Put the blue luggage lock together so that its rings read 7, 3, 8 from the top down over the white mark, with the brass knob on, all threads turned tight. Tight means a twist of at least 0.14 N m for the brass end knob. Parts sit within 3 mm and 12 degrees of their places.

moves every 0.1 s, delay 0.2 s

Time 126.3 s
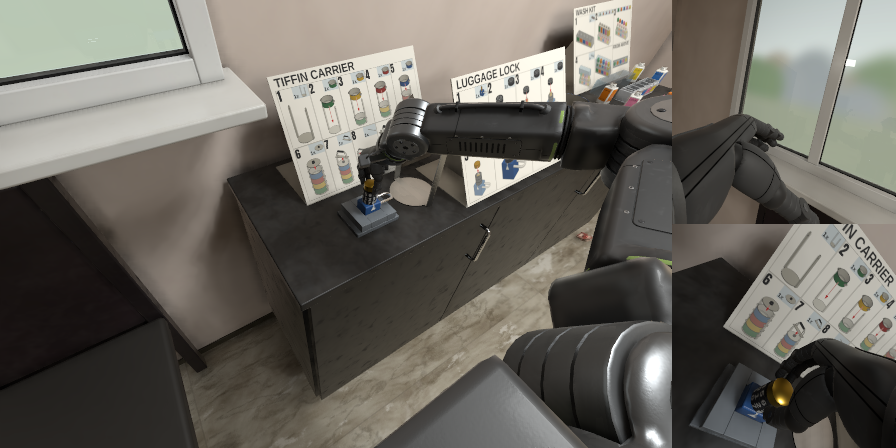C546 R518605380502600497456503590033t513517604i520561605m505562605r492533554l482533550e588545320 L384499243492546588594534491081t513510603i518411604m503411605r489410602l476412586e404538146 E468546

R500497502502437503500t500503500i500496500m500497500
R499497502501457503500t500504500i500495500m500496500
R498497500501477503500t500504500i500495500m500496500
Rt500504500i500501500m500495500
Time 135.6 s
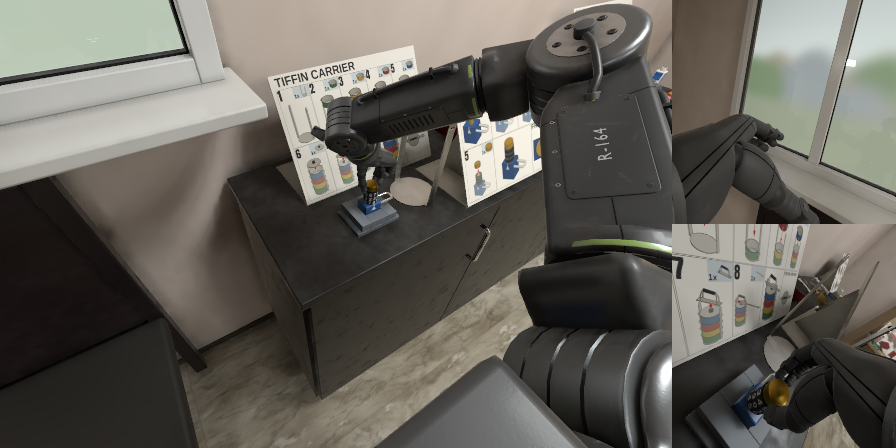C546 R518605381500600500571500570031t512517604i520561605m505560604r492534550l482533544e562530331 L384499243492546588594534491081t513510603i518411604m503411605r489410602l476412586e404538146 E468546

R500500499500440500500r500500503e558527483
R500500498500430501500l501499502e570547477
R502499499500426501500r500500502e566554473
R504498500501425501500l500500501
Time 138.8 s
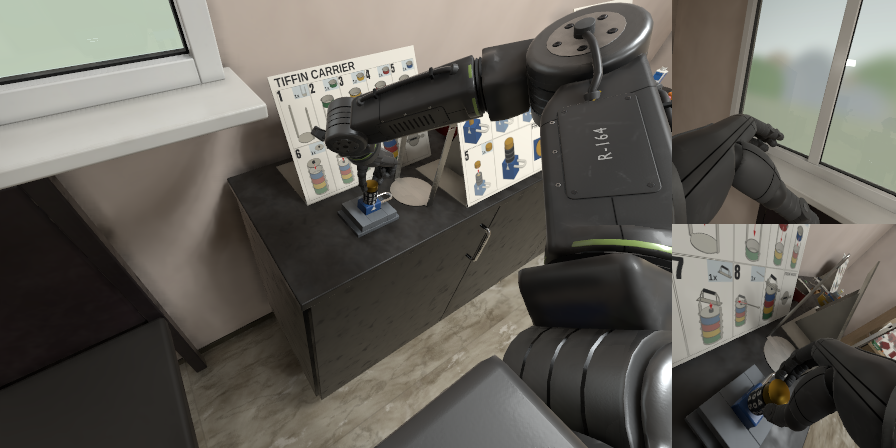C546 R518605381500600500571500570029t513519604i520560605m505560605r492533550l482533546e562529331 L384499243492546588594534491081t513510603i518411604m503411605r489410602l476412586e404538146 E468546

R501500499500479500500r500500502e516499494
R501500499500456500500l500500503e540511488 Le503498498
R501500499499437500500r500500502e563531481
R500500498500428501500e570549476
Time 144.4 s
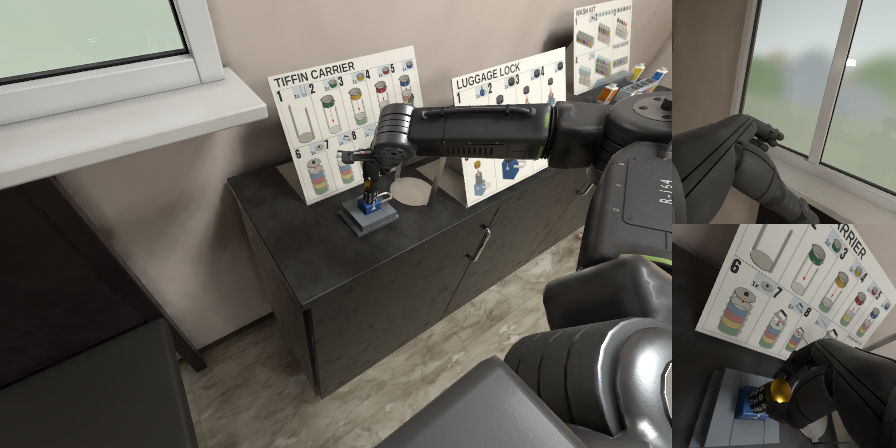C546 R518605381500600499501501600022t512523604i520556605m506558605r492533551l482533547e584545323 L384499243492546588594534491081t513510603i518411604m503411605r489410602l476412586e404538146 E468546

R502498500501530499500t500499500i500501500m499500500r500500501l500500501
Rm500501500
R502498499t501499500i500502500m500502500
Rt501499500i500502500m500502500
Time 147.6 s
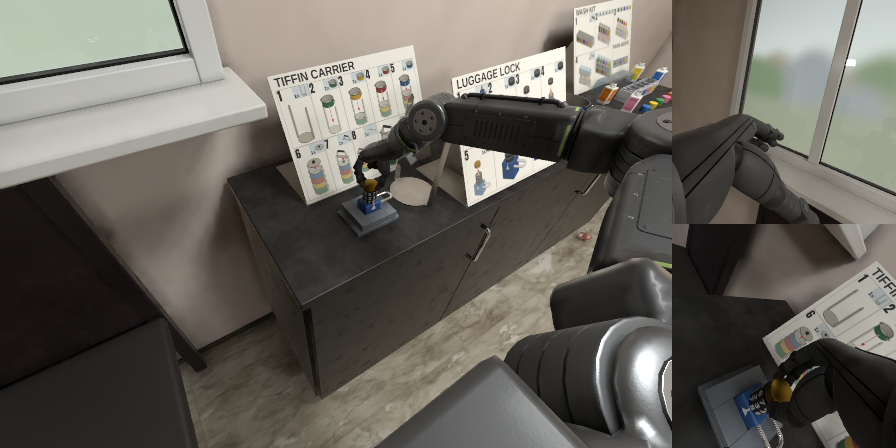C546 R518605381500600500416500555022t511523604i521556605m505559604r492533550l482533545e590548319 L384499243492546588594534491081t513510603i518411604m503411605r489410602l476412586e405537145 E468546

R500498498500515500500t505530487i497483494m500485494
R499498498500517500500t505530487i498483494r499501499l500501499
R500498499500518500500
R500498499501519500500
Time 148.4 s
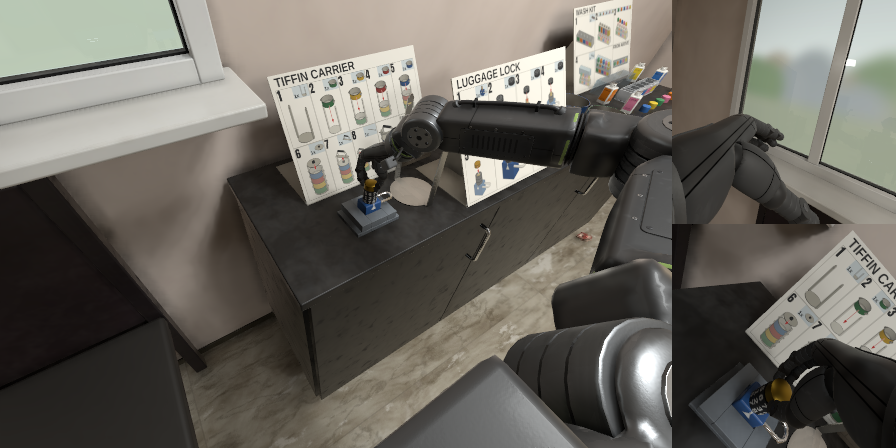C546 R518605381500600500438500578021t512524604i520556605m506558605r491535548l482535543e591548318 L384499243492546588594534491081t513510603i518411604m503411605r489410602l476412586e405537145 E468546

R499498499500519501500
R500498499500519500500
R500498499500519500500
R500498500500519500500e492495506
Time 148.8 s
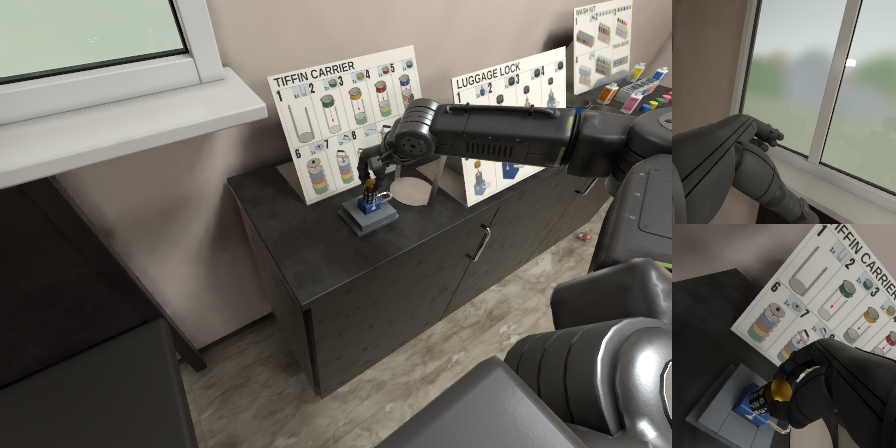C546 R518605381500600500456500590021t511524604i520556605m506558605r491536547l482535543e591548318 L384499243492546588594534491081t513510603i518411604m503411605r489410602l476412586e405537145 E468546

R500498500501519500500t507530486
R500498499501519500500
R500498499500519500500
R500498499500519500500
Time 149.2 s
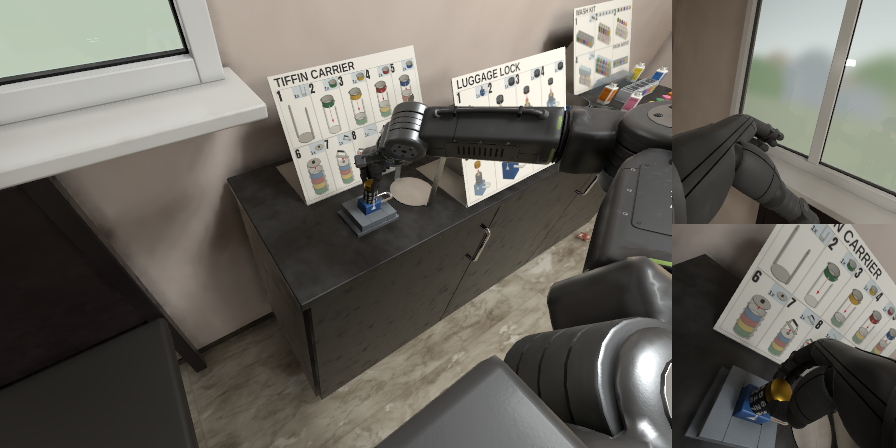C546 R518605381500600500476500597021t512524604i520556605m506558605r491536547l482535543e588547320 L384499243492546588594534491081t513510603i518411604m503411605r489410602l476412586e405537145 E468546

R500498499500518500500
R500498499500518500500
R500498499500515500500
hold
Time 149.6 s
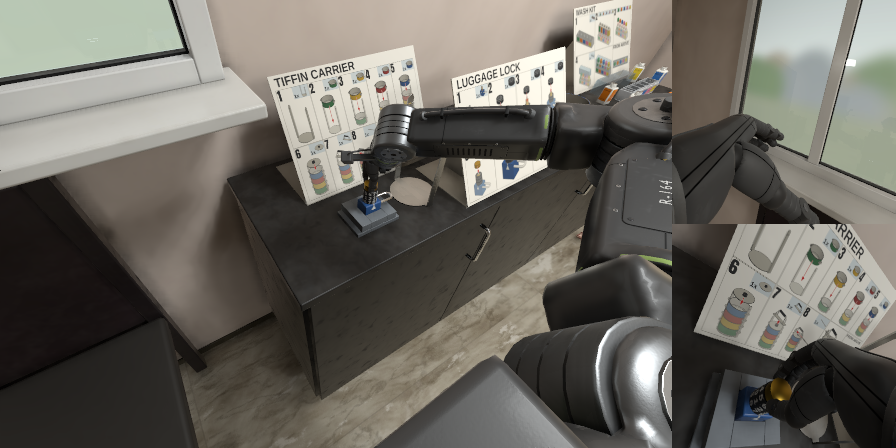C546 R518605381500600500497500600021t513524604i520556605m506558604r491536547l482535543e586546322 L384499243492546588594534491081t513510603i518411604m503411605r489410602l476412586e405537145 E468546

hold
hold
R501499499500499500500
hold
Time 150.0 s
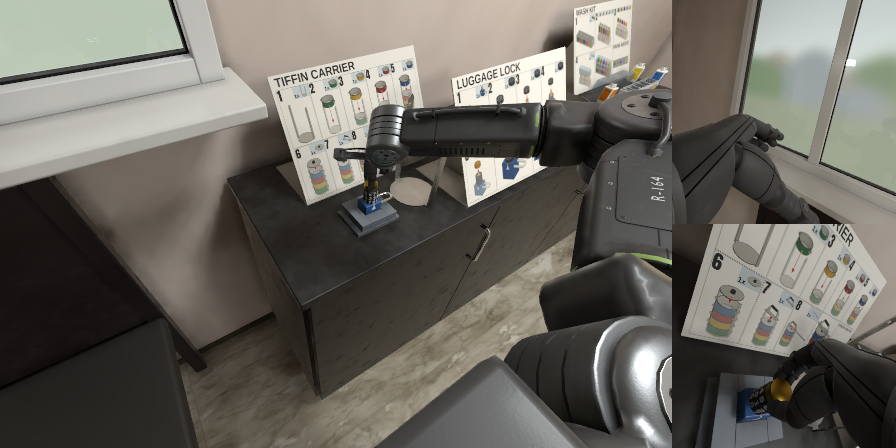C546 R518605381499600500507500600021t512524604i521556605m506558605r491536547l482535543e583546324 L384499243492546588594534491081t513510603i518411604m503411605r489410602l476412586e405537145 E468546

hold
hold
R500499499
R500498499500504500500
R500498499500509500500
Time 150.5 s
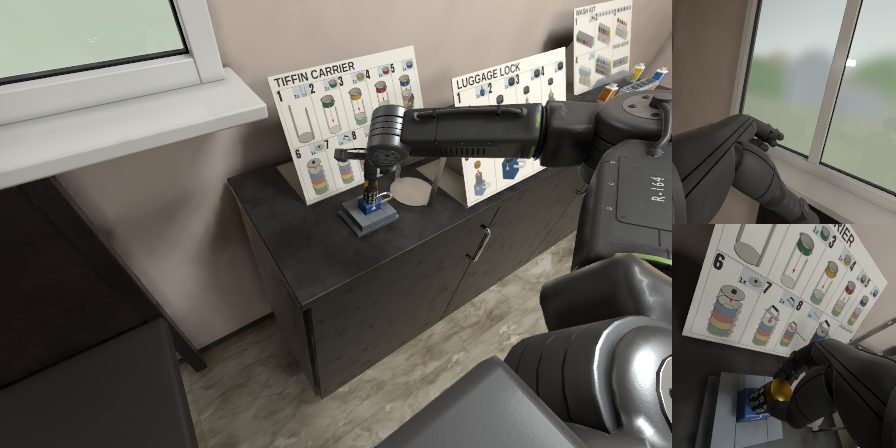C546 R518605381500600500506500600021t512524604i521556605m506558604r491536547l482535543e584546324 L384499243492546588594534491081t513510603i518411604m503411605r489410602l476412586e405537145 E468546

R500497499501514499500
R500497499501517499500
R501497499500519500500
R500497499500519500500
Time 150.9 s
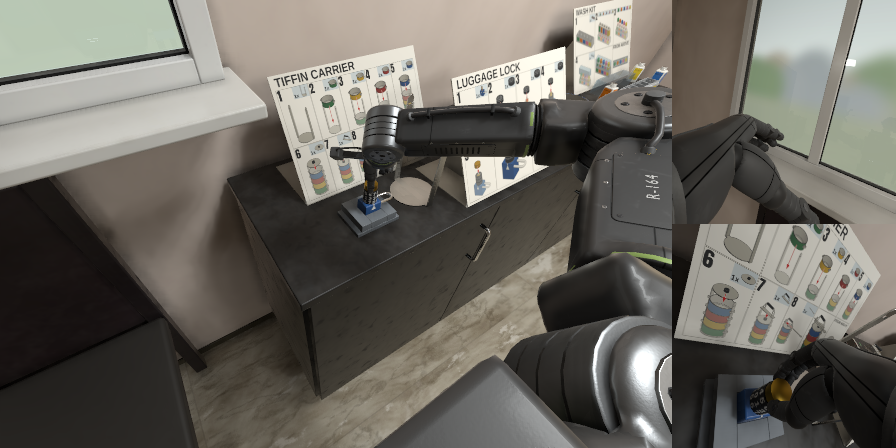C546 R518605381500600500516500599021t512524604i521556605m506558605r491536547l482535543e582545325 L384499243492546588594534491081t513510603i518411604m503411605r489410602l476412586e405537145 E468546

R501497499500516500500
Rt510530487i497483494m498484493
hold
hold
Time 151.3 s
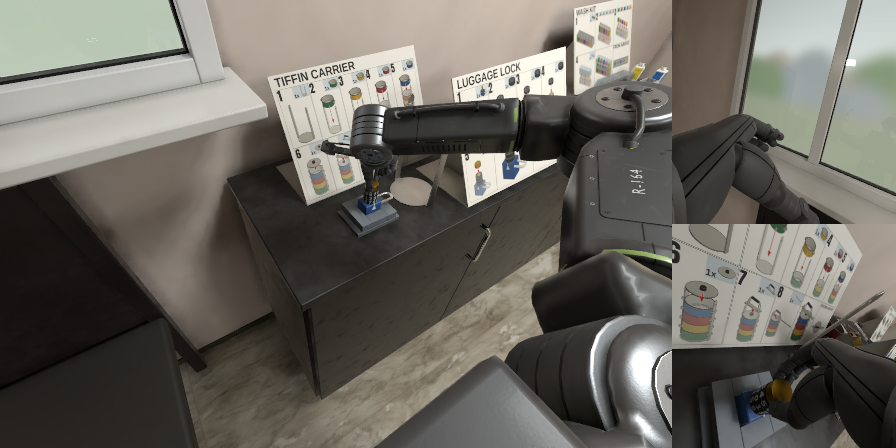C547 R518605381500600500534500594021t510524604i521555605m506558605r491536547l482535543e578545327 L384499243492546588594534491081t513510603i518411604m503411605r489410602l476412586e405537145 E468546

hold
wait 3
R500496498t511530486e499495500
hold
hold
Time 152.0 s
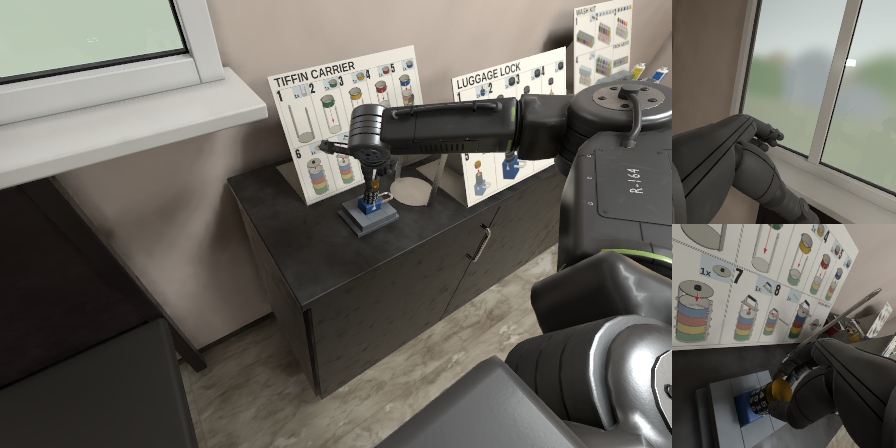C547 R518605381500600500536500593020t510524604i521555605m505558605r491536547l482535543e577545327 L384499243492546588594534491081t513510603i518411604m503411605r489410602l476412586e405537145 E468546

hold
R501497499500501500500
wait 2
R500497498500504500500e494493502
R500497498500507500500t506530487e490486503
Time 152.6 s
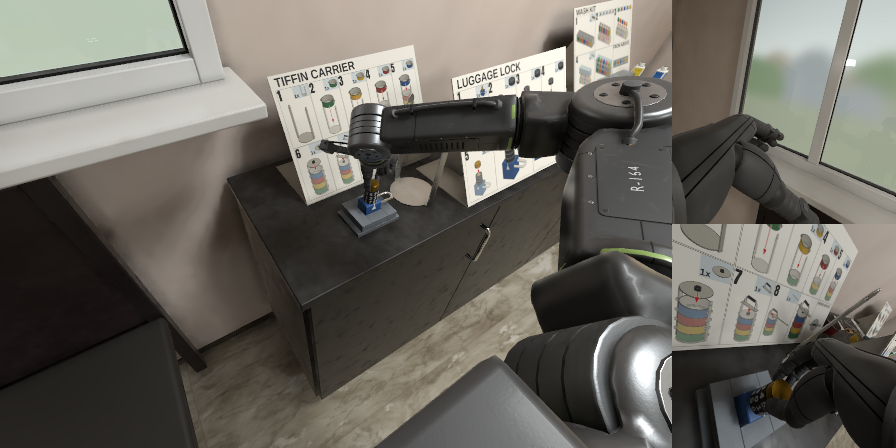C547 R518605381500600500536500593020t514524604i521554605m504558605r491536547l482535543e577544327 L384499243492546588594534491081t513510603i518411604m503411605r489410602l476412586e405537145 E468546

R500497498500510500500e487483504
R500497499500511500500e486483504
R501497499
hold
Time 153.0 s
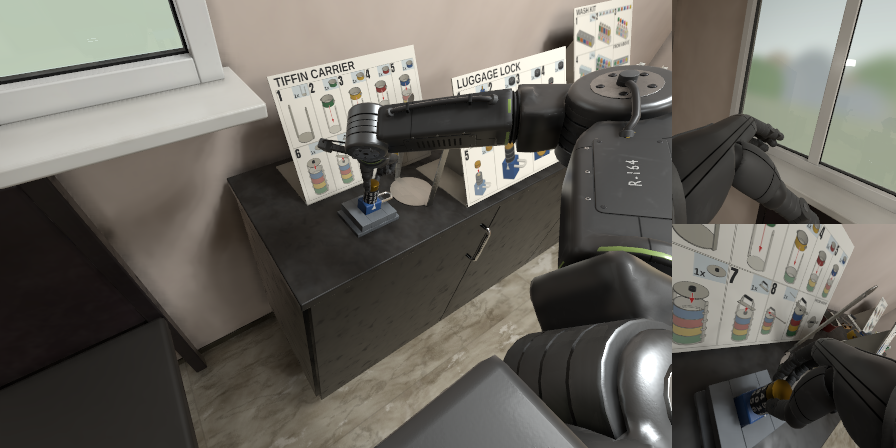C547 R518605381500600500541500591020t513524604i521554605m504558605r491536547l482535543e575541328 L384499243492546588594534491081t513510603i518411604m503411605r489410602l476412586e405537145 E468546

hold
hold
Rt506524491i497489496m500488495
Rt502508498i499496499m500496499
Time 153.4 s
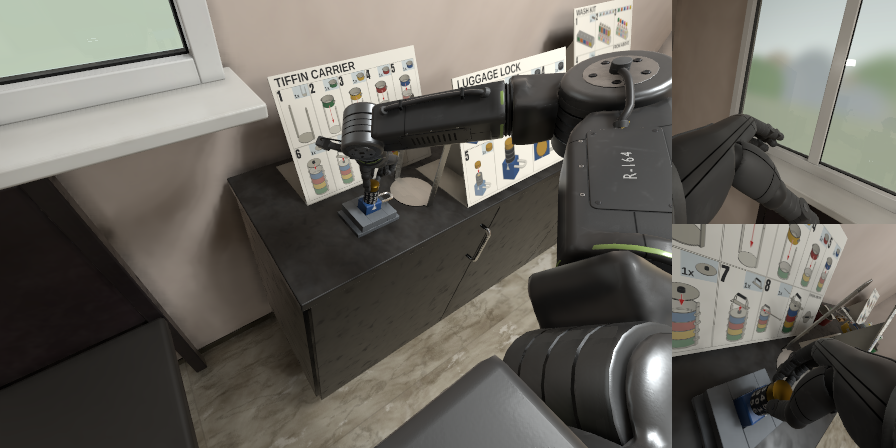C547 R518605381500600500547500588020t512524604i521553605m505558605r491536547l482535543e573538328 L384499243492546588594534491081t513510603i518411604m503411605r489410602l476412586e405538145 E468546

Rt500499500i500501500m500501500
R501497498500501500500t501499500
Rt501499500i500502500m500501500
Rt501499500i500502500m500502500
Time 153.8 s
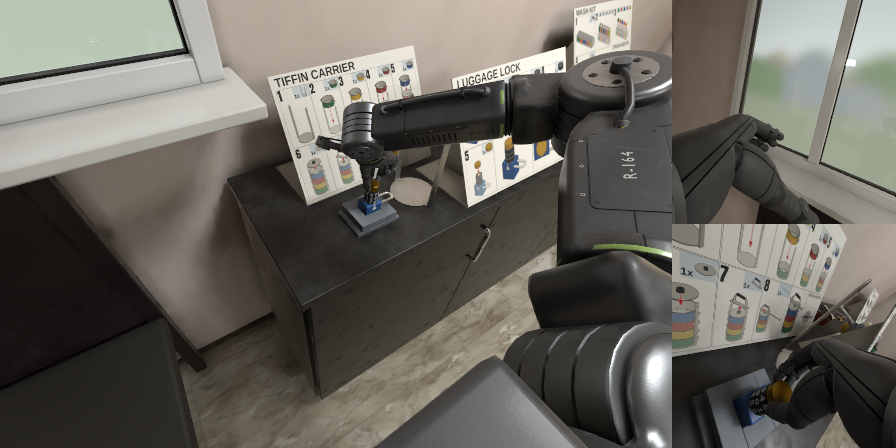C546 R518605381500600500547500588024t512521604i521555605m505560605r491536547l482535543e573538329 L384499243492546588594534491081t513510603i518411604m503411605r489410602l476412586e405538145 E468546

Rt500495500i500506500m500505500r500499501l500500501
Rt500492500i500509500m500507500r500498503l500499503
Rt500494500i499509500m500504500r500499505
Rt500498500i499504500m501500500l501499504
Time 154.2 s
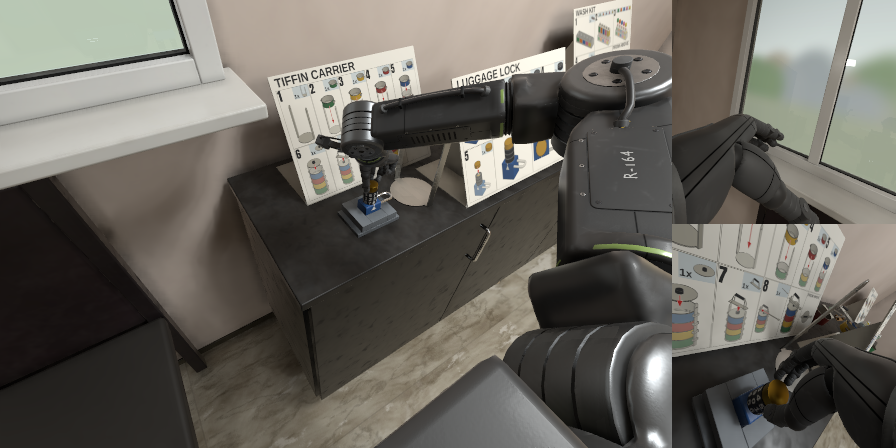C546 R518604381500600500548500588032t513517605i521560605m505564605r492535548l482535544e573538329 L384499243492546588594534491081t513510603i518411604m503411605r489410602l476412586e405538145 E468546

Ri499500500m500498500r500500502l500500503
R500500500r500500502
R500502500l500500501
Rr500500502l500500501
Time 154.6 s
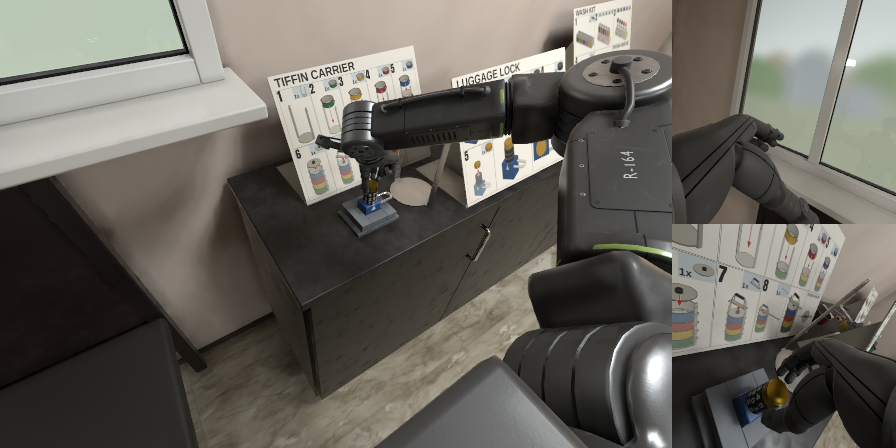C546 R518604381500600500548500588039t513514605i520566605m505565605r492534552l482534548e573538329 L384499243492546588594534491081t513510603i518411604m503411605r489410602l476412586e405538145 E468546

hold
Rr500500502
hold
hold
R500495499t500497500i500503500m500504500
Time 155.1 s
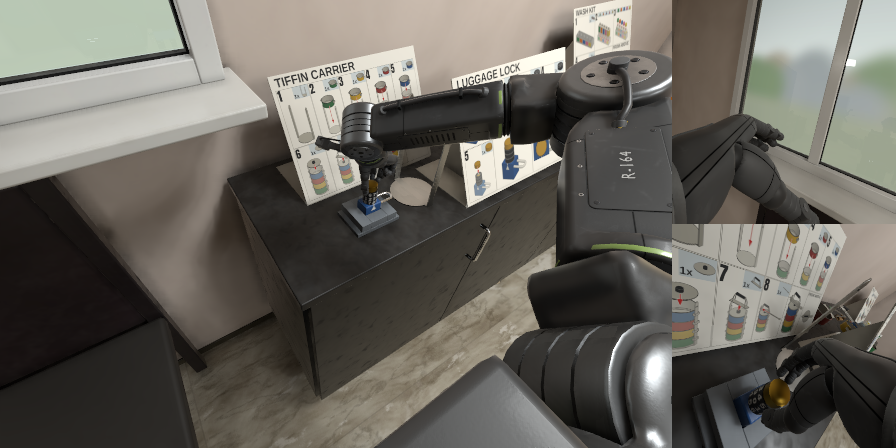C546 R518605381500600500548500588039t513514605i520565605m505564605r492534555l481534549e573538329 L384499243492546588594534491081t513510603i518411604m503411605r489410602l476412586e405538145 E468546

R500491499500498500500
R501485498501490500500
R503480496502480499500e521495488
R506476493508470498500
R509475489515463497500
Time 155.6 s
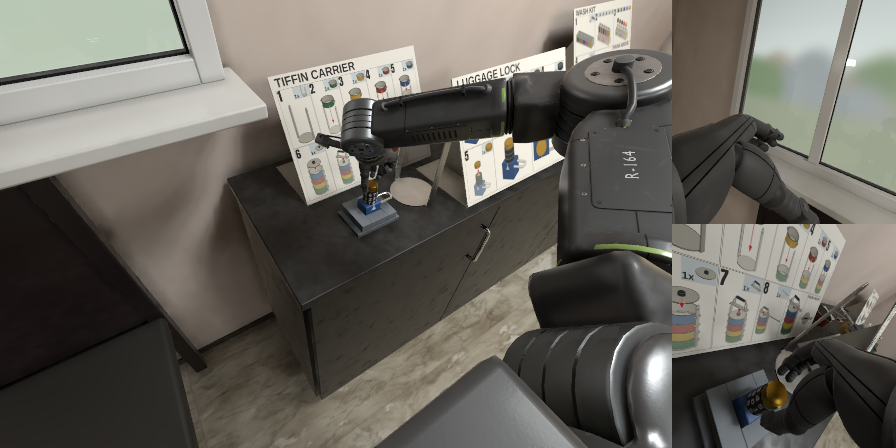C546 R518603381500600500545500589044t512511605i520568605m505568605r492534555l481534549e574538328 L384499243492546588594534491081t513510603i518411604m503411605r489410602l476412586e405538145 E468546

R512478484522459498500e559535463
R516482480528457500500e567549449
R520488478532458503500e567557435
R523493477533458507500e562553422
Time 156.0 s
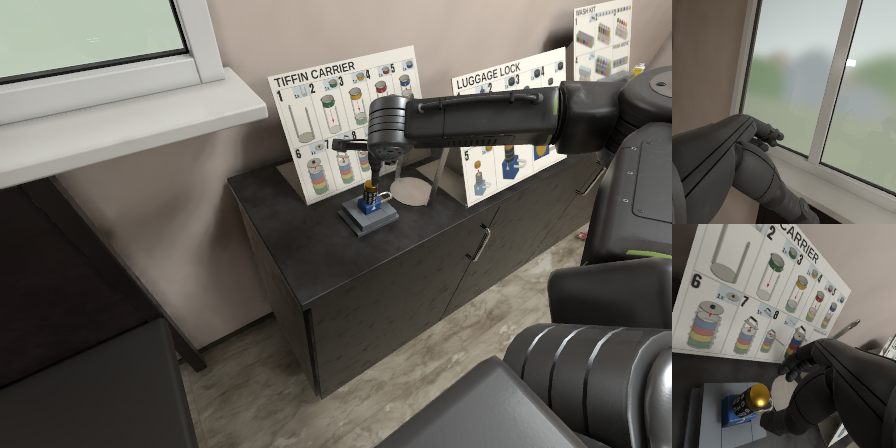C546 R520595379500599514509486599045t512511605i520568605m505568605r492534555l481534549e587541321 L384499243492546588594534491081t513510603i518411604m503411605r489410602l476412586e405538145 E468546

R522497479533462510500e549545421
R521499481531467512500e535541426
R517501484526477512500
R511503487519486511500
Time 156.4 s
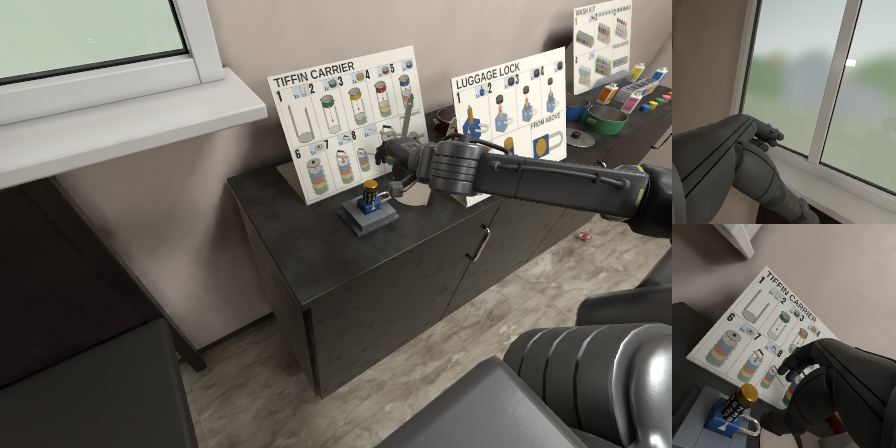C546 R525592373481588544468453582045t512511605i520568605m505568605r492534555l481534549e607558299 L384499243492546588594534491081t513510603i518411604m503411605r489410602l476412586e404538146 E468546

R505504491
hold
hold
hold
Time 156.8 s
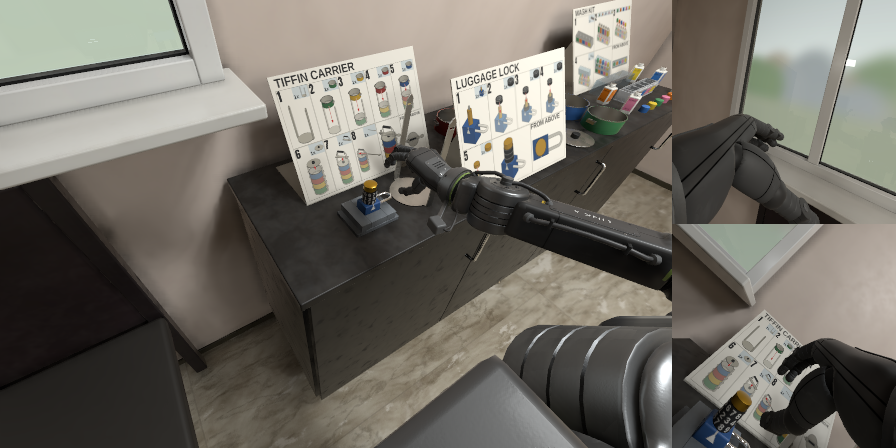C546 R529592370462572558460430560045t512511605i520568605m505568605r492534555l481534549e612570283 L384499243492546588594534491081t513510603i518411604m503411605r489410602l476412586e404538146 E468546

hold
hold
hold
hold
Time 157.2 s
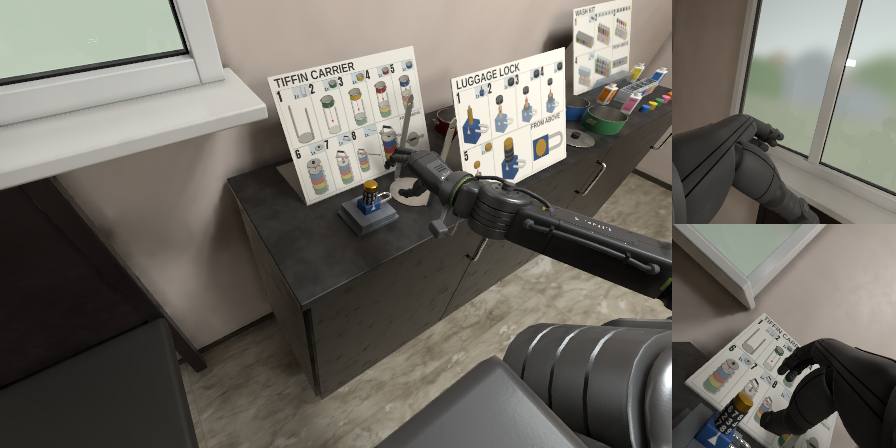C546 R529592369460571558460429559045t512511605i520568605m505568605r492534555l481534549e612572281 L384499243492546588594534491081t513510603i518411604m503411605r489410602l476412586e404538146 E468546

hold
hold
hold
hold
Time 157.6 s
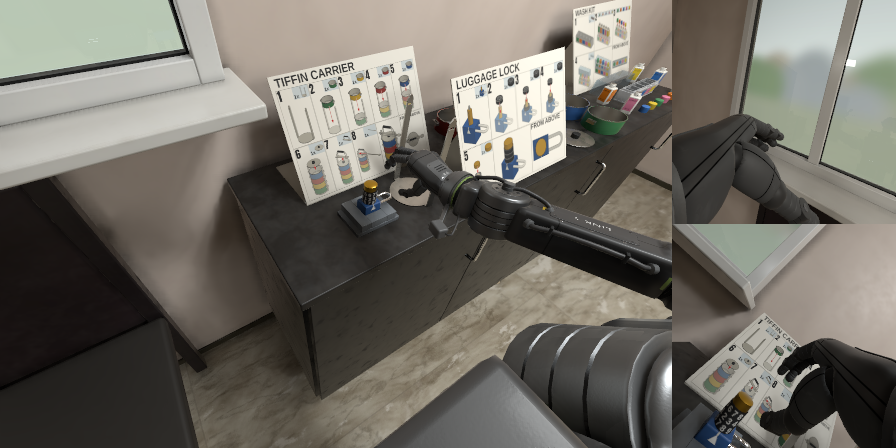C546 R529592369460571558460429559045t512511605i520568605m505568605r492534555l481534549e612571281 L384499243492546588594534491081t513510603i518411604m503411605r489410602l476412586e404538146 E468546

hold
hold
hold
hold
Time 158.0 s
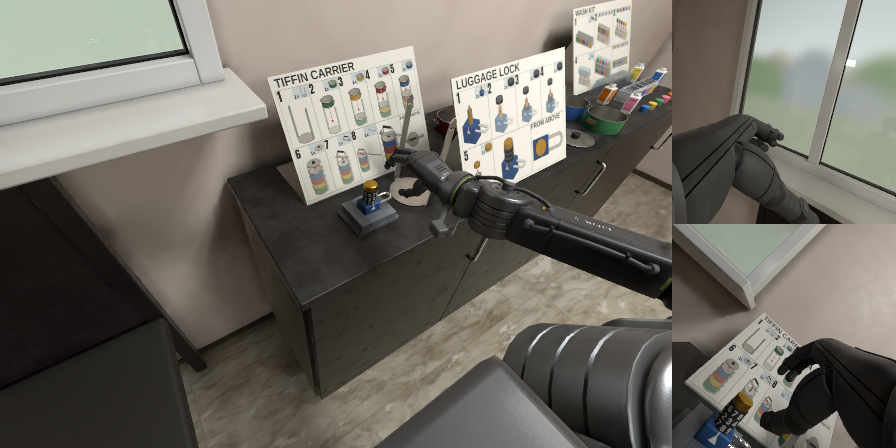C546 R529592369460571558460430559045t512511605i520568605m505568605r492534555l481534549e612571281 L384499243492546588594534491081t513510603i518411604m503411605r489410602l476412586e404538146 E468546

done
